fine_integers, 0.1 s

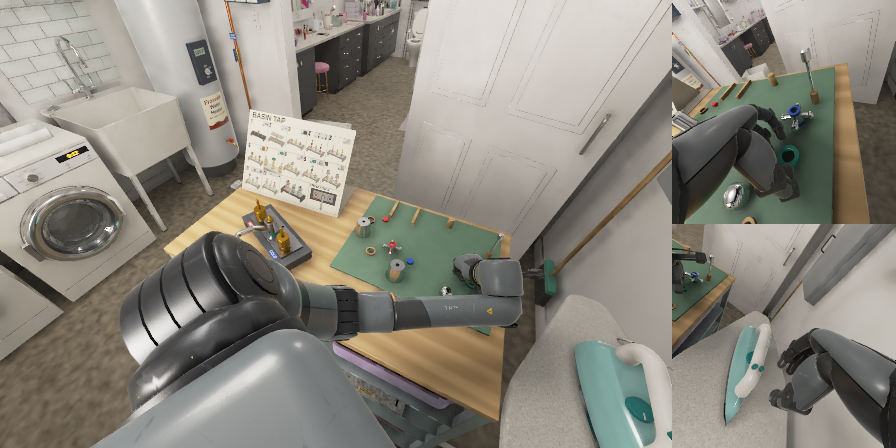R 526 -238 1109, 0 0 -100, 98 18 0, 34, tips 17 21 123, 26 72 125, 6 72 125, -15 72 121. L 650 176 901, 20 -14 -97, -47 -88 3, 23, tips 18 -19 107, 26 -73 109, 6 -44 75, -13 -40 66. Base. Head 54 45. Camera 98 66 1546, 42 57 -71, 81 -59 0
52649,-23764,110874,20105,24113,-45,3409,1662,2148,12341,2581,7210,12476,560,7204,12454,-1486,7244,12102,65046,17562,90068,29472,-7223,3451,2295,1767,-1928,10744,2640,-7335,10876,560,-4411,7454,-1311,-4022,6639,0,0,0,9382,7868

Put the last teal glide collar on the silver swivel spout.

52660,-23772,110872,20106,24114,-44,3453,1672,2123,12373,2593,7255,12482,560,7219,12410,-1505,7246,12099,65052,17546,88753,29404,-7190,3390,2459,1763,-1792,10760,2642,-7452,10863,560,-4379,7542,-1311,-4022,6748,2,0,-4,9400,7865
